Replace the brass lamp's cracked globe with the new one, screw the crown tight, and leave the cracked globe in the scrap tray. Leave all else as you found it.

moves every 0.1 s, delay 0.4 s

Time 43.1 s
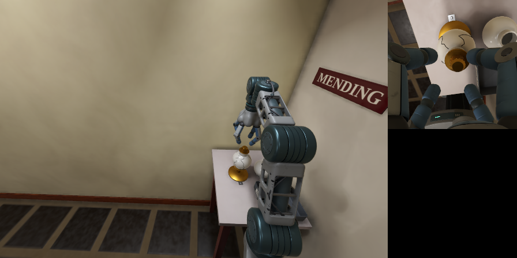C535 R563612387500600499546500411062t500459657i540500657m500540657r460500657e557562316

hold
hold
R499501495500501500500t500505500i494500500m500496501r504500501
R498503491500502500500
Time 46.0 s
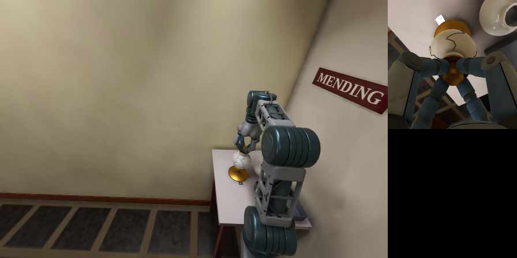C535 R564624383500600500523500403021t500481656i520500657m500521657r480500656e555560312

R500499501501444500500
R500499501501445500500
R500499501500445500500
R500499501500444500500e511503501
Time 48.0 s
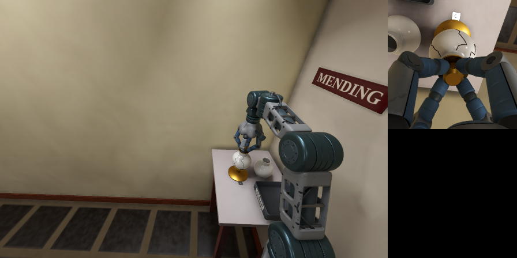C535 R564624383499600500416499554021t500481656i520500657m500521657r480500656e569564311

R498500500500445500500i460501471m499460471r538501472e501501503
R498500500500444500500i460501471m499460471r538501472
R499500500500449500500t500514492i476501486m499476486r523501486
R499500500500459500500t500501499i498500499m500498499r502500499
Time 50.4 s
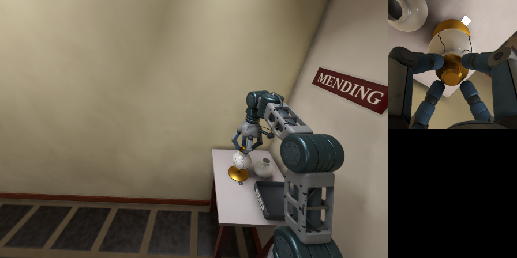C535 R564624383499600500404499526041t500470657i530500657m500530657r470500658e570565311

R500500500500556500500
R501500500500556500500
R500500500500555500500
R500500500500555500500e494497500
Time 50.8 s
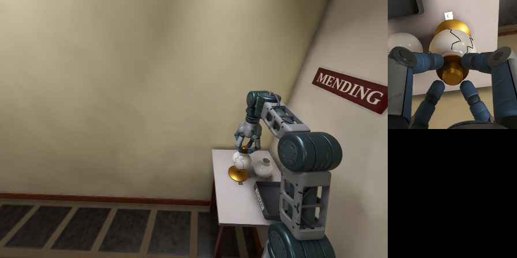C535 R564624383500600500453500588041t500470657i530500657m500530657r470500658e568564311

R500500500500555501500
R499499500500555500500
R500500499500556500500
R500500500500556500500
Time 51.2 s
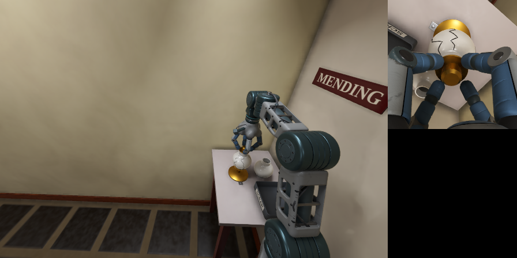C535 R564624383500600500532500595041t500470657i530500657m500530657r470500658e566563311

R500500500500556500500
R500500500500555500500
R500500500500555500500
R500499500500556500500t500504500i495500500m500496500r505500500
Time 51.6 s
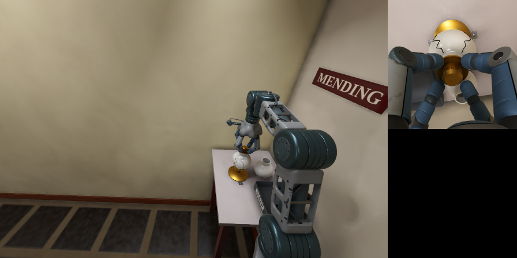C535 R564624383500600500591500542041t500470657i530500657m500530657r470500658e564562311

R500499500500556500500
R500500500500555500500t500504500i495500500m500496500r505500500
R500500500500549500500t500504500i495500500m500496500r505500500
R500500500500542500500t500504500i495500500m500496500r505500500
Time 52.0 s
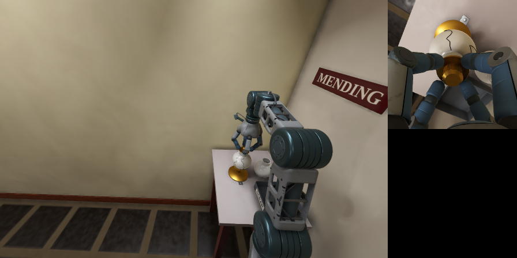C535 R564624383500600500593500463041t500470657i530500657m500530657r470500658e561561311

R500500500500531500500t500504500i495500500m500496500r505500500
R500500500500520500500t500504500i495500500m500496500r505500500
R500500500500505500500t500504500i500500499m500496500r500500499
R500500500500490500500t500505497i489500495m500491496r510500495
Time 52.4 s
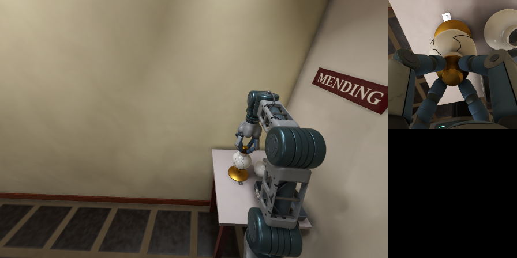C535 R564624383499600500540500408032t500475657i525500658m500526657r475500658e557560311

R500500500500474500500t500512493i478500488m500481489r521500488e506501500
R500500500500463500500t500518489i469500481m500471482r531500481
R500499500500453500500i470500483m500473484r529500483
R500499500500447500500i471500483
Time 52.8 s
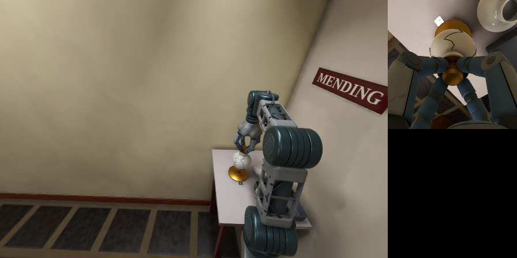C535 R564624383499600501510501401026t500479658i522500658m500523658r478500658e556560311

R500499500500444500500t500516491
R500499500501443500500
R500499500501443500500
R500499500500443500500
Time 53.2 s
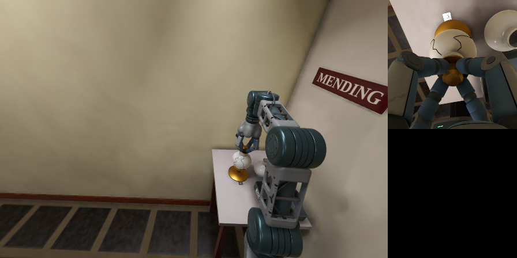C535 R564624383500600500557500418022t500480656i520500657m500521656r480500657e558560311

R500499500500443500500e510503501
R500499500500443500500
R500499500500442500500
R500499501500443500500
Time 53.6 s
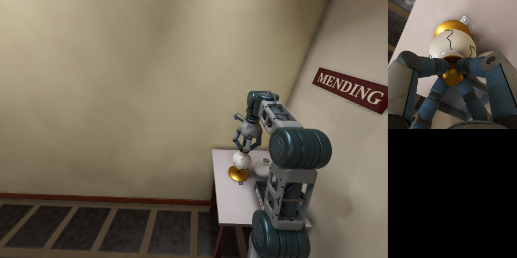C535 R564624383500600500599500485022t500480656i520500657m500521656r480500657e561561311

R500499501500443501500
R500499501500443500500
R500499501500443500500
R500499501500443500500
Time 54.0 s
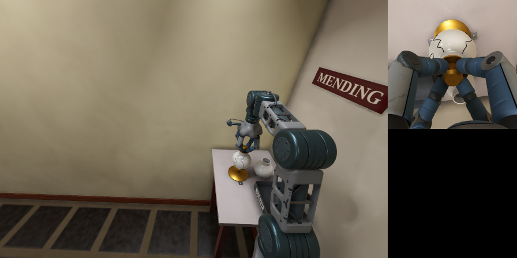C535 R564624383500600500577500564022t500480656i520500657m500521656r480500657e564562311

R500499501500442500500
R500499501500442500500
R499499501500443500500
R499499501500443500500
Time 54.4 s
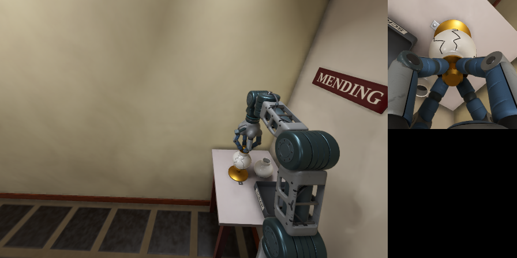C535 R564624383500600500505500600022t500480656i520500657m500521656r480500657e566563311

R499499500501443500500
R499499500501443500500
R499499500500443500500
R499499500500443500500
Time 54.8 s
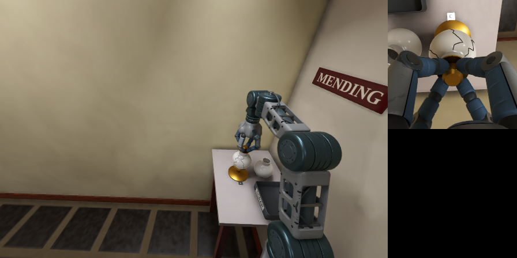C535 R564624383500600500429500571022t500480656i520500657m500521656r480500657e568564311

R499499500501443500500
R499499500501443500500
R499499500500443500500
R499499500500445500500t500513494i476500487m500478488r523500488e499498503
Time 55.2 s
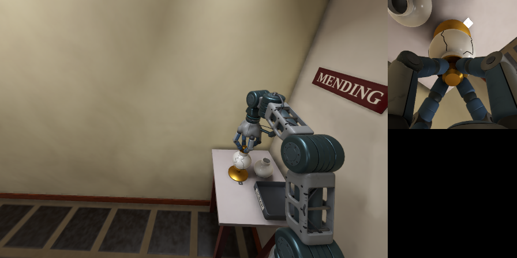C535 R564624383500600500400500495022t500480656i520500657m500521656r480500657e572567312

R500499500500452500500t500505498i490500496m500491496r509500496
R500499500500463500500t500499500i501500500m500501500r499500500
R500499500500479500500t500497500i503500500m500503500r497500500
R500500500500492501500t500495500i505500500m500504500r495500500
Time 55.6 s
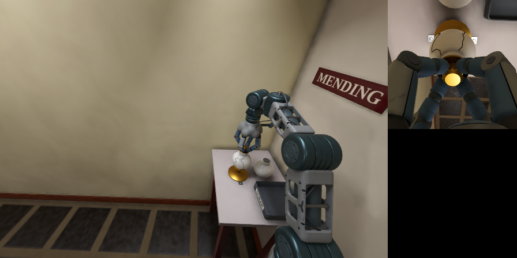C535 R564624383500600500437500422022t500480656i520500657m500521656r480500657e573568315

Rt500492500i508500499m500507500r492500500
Rt500494501
Rt500496501i504500500
R500500499500507499500
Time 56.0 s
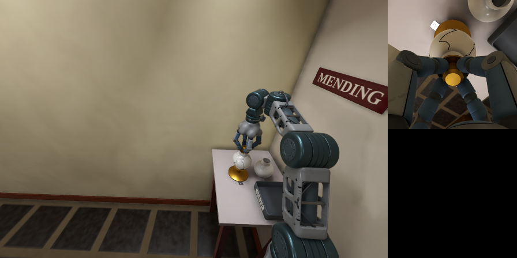C535 R564624383500600500487500401026t500478656i523500658m500523657r478500657e573568316

R500500500500519499500
R500500500500533500500t500499500
R500500500500546501500
R500499499500554500500
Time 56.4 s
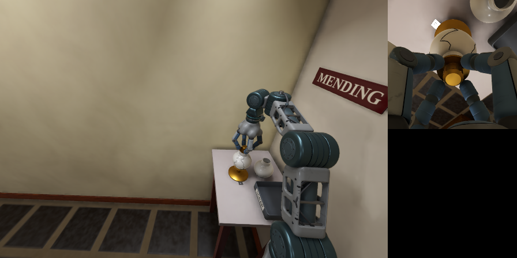C535 R564624383499600500488500401040t500471657i530500657m500530657r471500657e573567316

R500499500500557500500
R500500500500557500500
R499500500500556500500
R500499500500556500500
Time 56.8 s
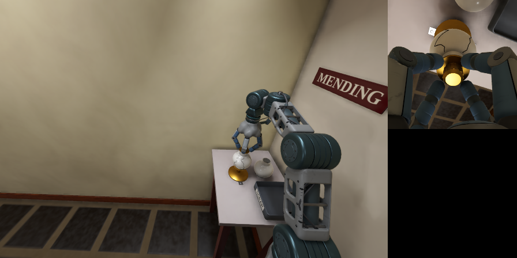C535 R564624383499600500447500415041t500470657i530500657m500530657r470500657e573567315

R500498500500556500500
R500499500499556500500
R500499500499557500500
R500500501500557500500
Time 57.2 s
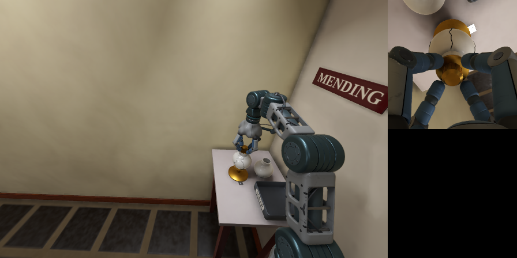C535 R564624383499600500401499483042t500470657i530500657m500530657r470500657e572566312

R499500501500556500500
R500499500500556500500e493495500
R500500500500557500500
R499500500500557500500
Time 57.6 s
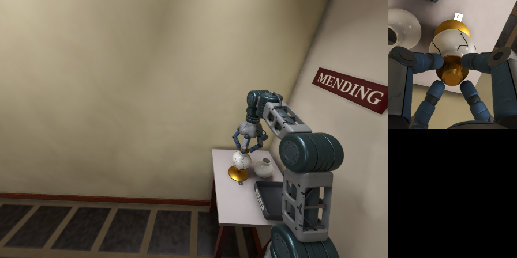C535 R564624383500600500421500561042t500470657i530500657m500530657r470500657e569564311

R500500499500557500500
R501500500500557500500
R500500500500557500500
R500500500500556500500
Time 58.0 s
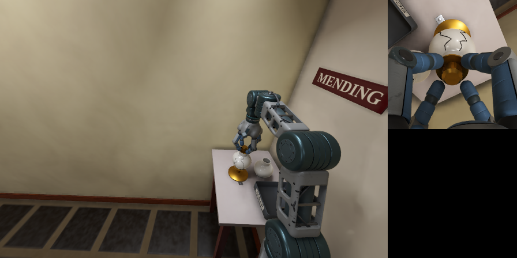C535 R564624383500600500492500600042t500470657i530500657m500530657r470500657e567563311

R500499500500556500500
R500499500500557500500
R500500500500557500500
R500500500500557500500
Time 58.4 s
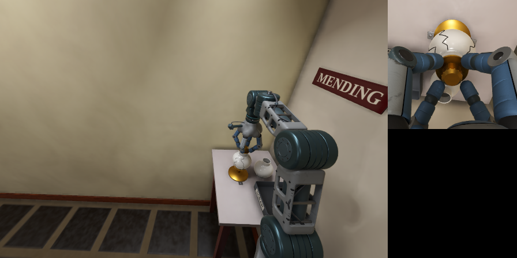C535 R564624383500600500569500573042t500470657i530500657m500530657r470500657e564562311

R499500500500557500500
R499500500500557500500t500504500i495500500m500496500r504500500
R500500500500557500500
R500500500500554500500t500504500i495500500m500496500r504500500
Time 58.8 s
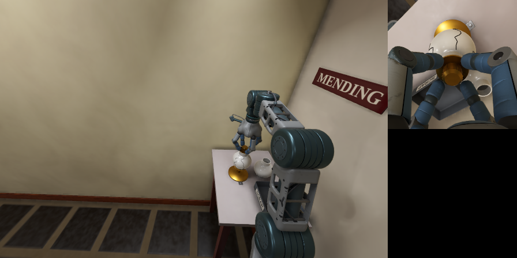C535 R564624383500600500600500498042t500470657i530500657m500530657r470500657e562561311

R500500500500548500500t500504500i495500500m500496500r505500500
R500499500500540500500t500504500i495500500m500496500
R500499500500529500500t500504500i495500500m500496500r505500500
R500500499500514499500t500504500i499500500m500496500r505500500
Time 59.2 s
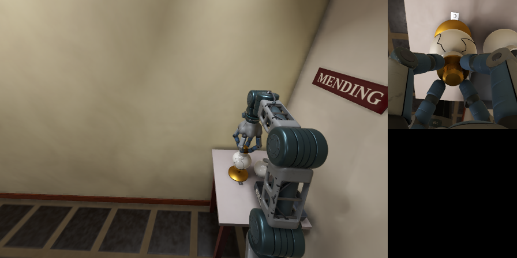C535 R564624383500600500566500425036t500473657i527500657m500528657r472500657e558560311

R500500499500498499500t500504500m500501500r505500500
R500500500500483500500t500502499i494500497m500496498r504500498
R500500500499469500500t500509495i481500491m500485493r515500492
R500500500500458500500t500516491i471500484m500474486r525500485
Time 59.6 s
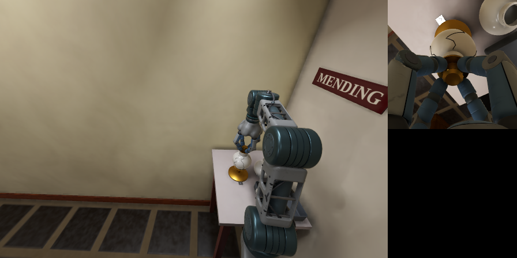C535 R564624383499600500513500401028t500477657i523500658m500524657r477500657e556560311

R500500500500450500500t500518490i469500482m500471484r529500483e511501499
R500499499500445500500r528500483
R500499500500443500500t500516491m500472484
R500499500500443501500
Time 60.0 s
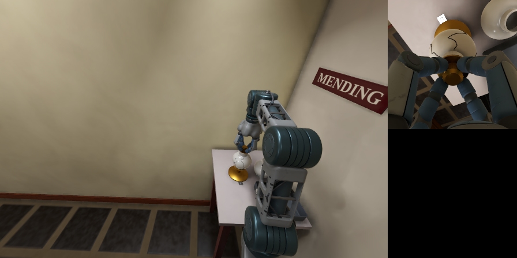C535 R564624383500600500532500405025t500479657i522500657m500523657r479500657e556560312

R500499500500443501500
R500499500500443500500
R500499500501443500500
R500499500500443500500
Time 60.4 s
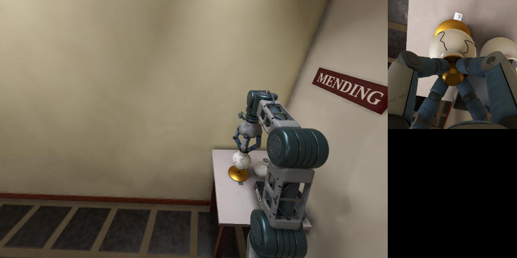C535 R564624383500600500589500455022t500480656i521500657m500521657r480500657e559561311

R500499501500443500500
R500499501500443501500
R500499501500443501500
R500499501500443500500
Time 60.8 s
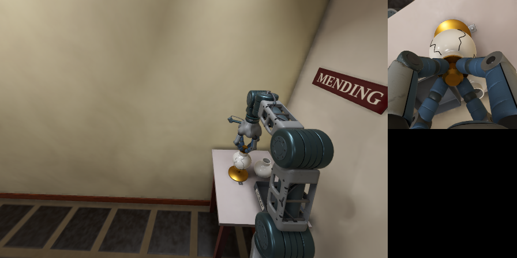C535 R564624383500600500594500535022t500480656i520500657m500521657r480500657e562561311

R500499501500443500500
R499499501500443500500
R499499501500443500500
R499499500500442500500
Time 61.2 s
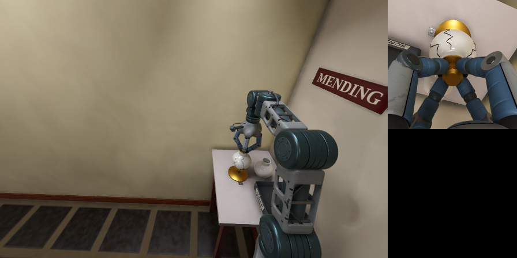C535 R564624383500600500537500593022t500480656i520500657m500521657r480500657e565562311

R499499500500442500500
R499499500501443500500e506505501
R499499500501443500500
R499499500500443500500
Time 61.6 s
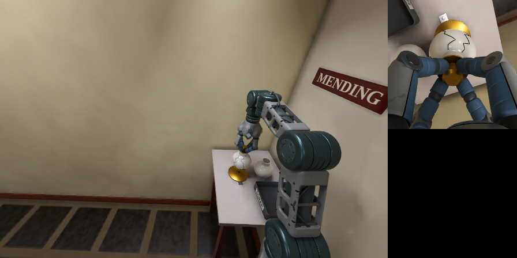C535 R564624383500600500456500590022t500480656i520500657m500521656r480500657e567563311

R499499500500443500500
R499498500500443500500
R499498500500443500500
R499498500501443500500
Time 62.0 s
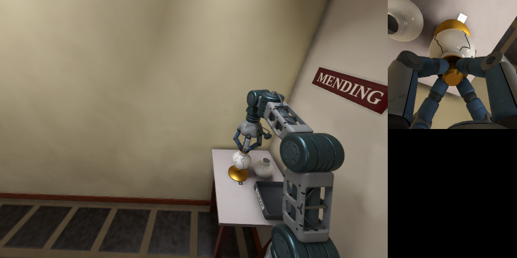C535 R564623383499600500404499527022t500480656i520500657m500521656r480500657e570565311

R499497500501443500500e501499502
R499497500500448500500
R499498499500458500500
R500498499501471500500
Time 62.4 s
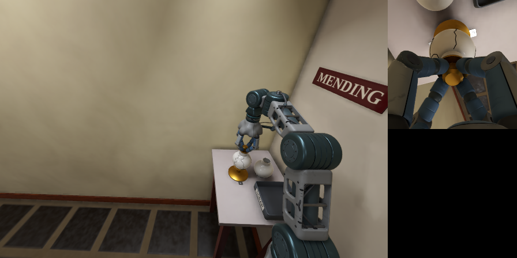C535 R564623383500600499415500447022t500480656i521500657m500521657r480500657e572566314

R500497499501486500500
hold
hold
R500498500500504501500t500513494i476500487m500477488r523500487
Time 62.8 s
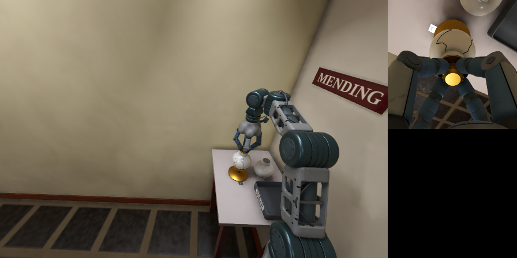C535 R564623383500600499474500404022t500480656i521500657m500521657r480500657e572567316

R500499500500509500500t500505498i490500496m500491496r509500496
R500499499500518500500t500499500i501500500m500501500r499500500
R500499499500528500500t500497500i503500500m500503500r497500500
R499499499500541500500t500495500i505500500m500504500r496500500
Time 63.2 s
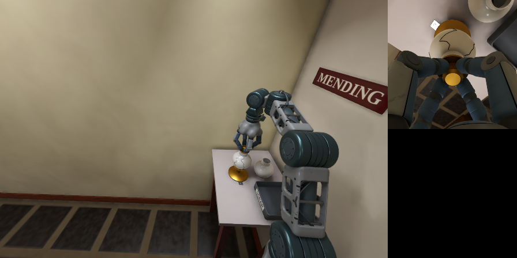C535 R564623383500600500486500401022t500480656i521500657m500521657r480500657e573567316

R500500499500551500500t500492500i508500499m500507499r492500499
R500500500500555500500t500493501m500506500r493500500
R500500500500556500500t500496501i504500500m500504500
R500500500500556500500
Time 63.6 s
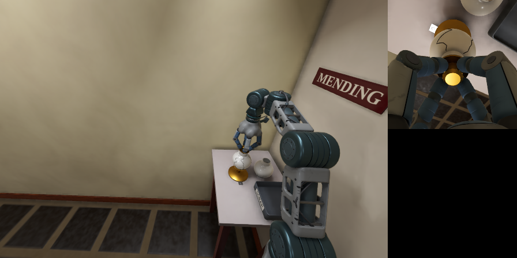C535 R564623383500600500462500408027t500478656i523500658m500524657r477500657e572567316

R500499500500556500500
R500499500500556500500
R499500500499556500500
R500499500499556500500
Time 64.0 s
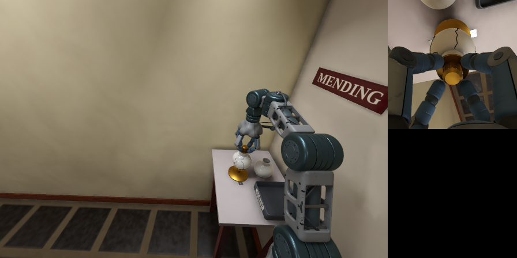C535 R564623383500600500408500461041t500470657i530500657m500530657r471500657e572566313

R500499501500556500500
R500500500500556500500e491494499
R500500500500556500500
R499500500500556500500
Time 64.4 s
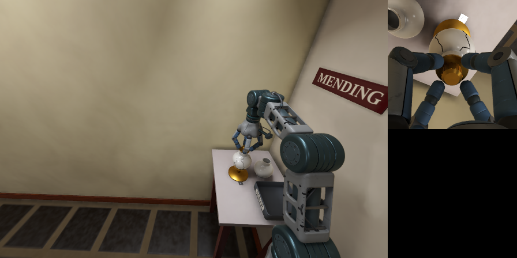C535 R564623383500600500409500541041t500470657i530500658m500530657r470500657e570565311

R500499500500556500500
R500500500500556500500
R500500500500556500500
R500500500500556500500
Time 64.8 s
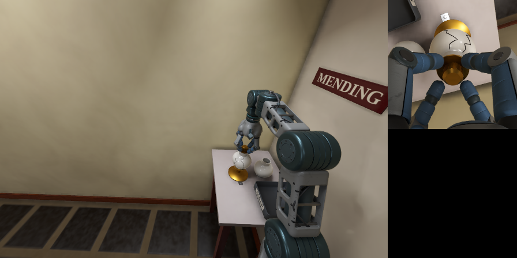C535 R564623383500600500469500595041t500470657i530500658m500530657r470500657e566563311

R500500500500556500500
R500500500500557500500
R500500500500557500500
R500500500500556500500
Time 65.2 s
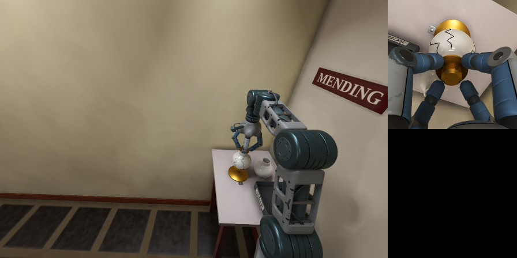C535 R564623383500600500548500587041t500470657i530500658m500530657r470500657e564562311

R500500500500556500500
R500500500500557500500
R500500500500557500500t500505500i495500500m500496500r504500500
R500500500500556500500
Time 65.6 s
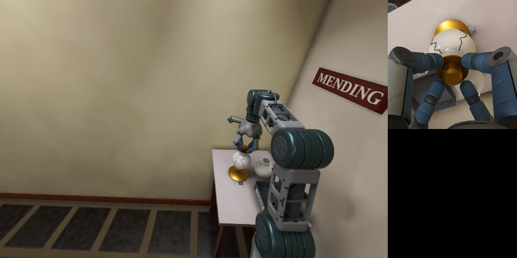C535 R564623383500600500597500523041t500470657i530500658m500530657r470500657e562561311

R500499500500555500500t500505500i494500500r504500500
R500499500500550500500t500505500i494500500m500496500r504500500
R500500500500542500500t500505500i494500499m500496500r504500500
R500500500500531499500t500505500i494500499r504500500
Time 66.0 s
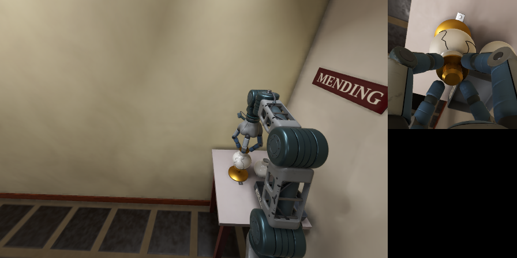C535 R564623383500600500583500444040t500471657i530500658m500529657r470500657e559561312

R500500499500519499500t500502500i499500500m500496500r504500500
R499500499500503500500t500499500m500501500r504500500
R500500499500488500500t500505498i493500497m500495498r505500498
R500500500500474500500t500513494i481500491m500484492r515500492
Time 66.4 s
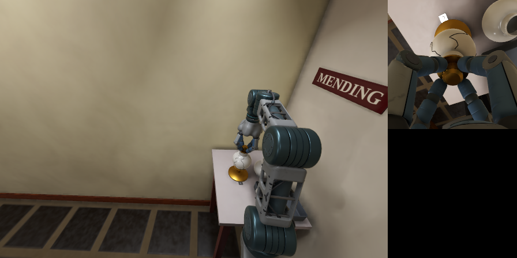C535 R564623383499600500525500403028t500478657i523500658m500524657r476500657e555560312

R500500500500463500500t500519490i473500484m500475486r524500486
R500499499500453500500t500515492i477500487m500479489r520500489
R500499499500447500500t500516492i475500486m500477488r523500488
R500499499500444500500t500518491i473500484m500475486r525500486e511501500
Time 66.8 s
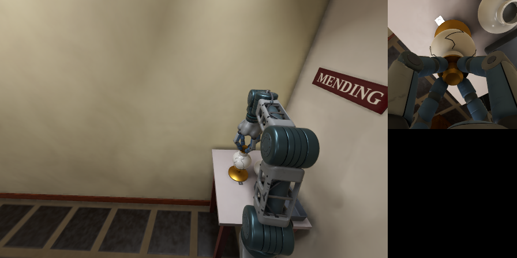C535 R564623383500600500517500401026t500478658i522500658m500524657r478500658e554560311

R500499499500443500500t500519490i471500483m500473485r526500484
R501499500500443500500
R501499500500443500500
R501499500500443500500
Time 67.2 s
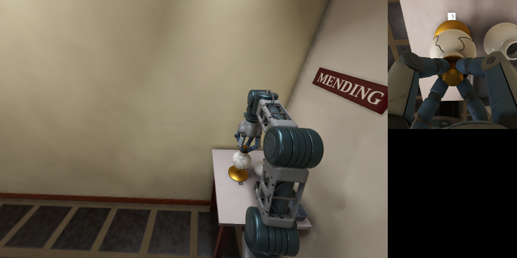C535 R564623383500600500572500431022t500481657i520500657m500522656r479500657e557560311

R501499500500443500500
R500499500500443500500
R500499501500443500500
R500499501500443500500e510503501
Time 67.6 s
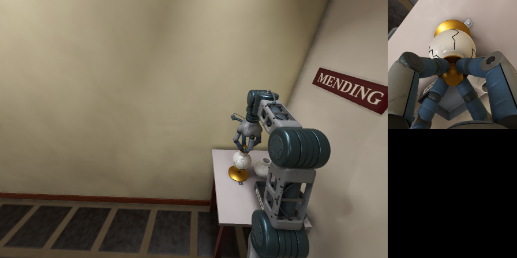C535 R564623383500600500600500507022t500481657i520500657m500521656r479500656e560561311

R500499501500443500500
R500499501500443501500
R500499501500443500500
R500499501500442500500
